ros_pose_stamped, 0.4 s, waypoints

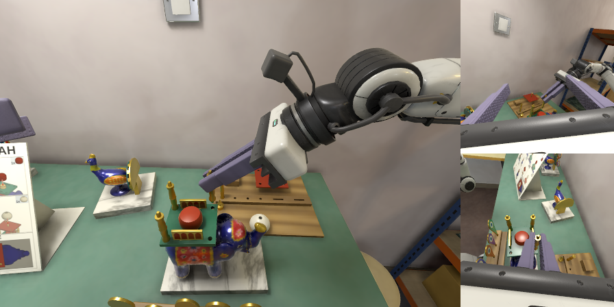R 413 -52 234, 34 66 -67, 89 -46 0, 11. L 379 143 380, 51 -86 -7, -78 -49 38, 128. Base. Camera 156 -22 464, 80 -21 -56, -25 -97 0
right_pose: {position: {x: 0.4133, y: -0.0521, z: 0.2336}, orientation: {x: -0.780, y: -0.475, z: -0.348, w: 0.210}}
right_gripper: {position: 0.0109}
left_pose: {position: {x: 0.3786, y: 0.1432, z: 0.3797}, orientation: {x: 0.693, y: -0.233, z: 0.516, w: 0.446}}
left_gripper: {position: 0.1280}
base: {forward: 0.0000, left: 0.0000, turn_left: 0.000}

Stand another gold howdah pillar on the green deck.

right_pose: {position: {x: 0.4133, y: -0.0521, z: 0.2266}, orientation: {x: -0.781, y: -0.474, z: -0.348, w: 0.211}}
right_gripper: {position: 0.0000}
base: {forward: -0.0001, left: 0.0000, turn_left: 0.000}
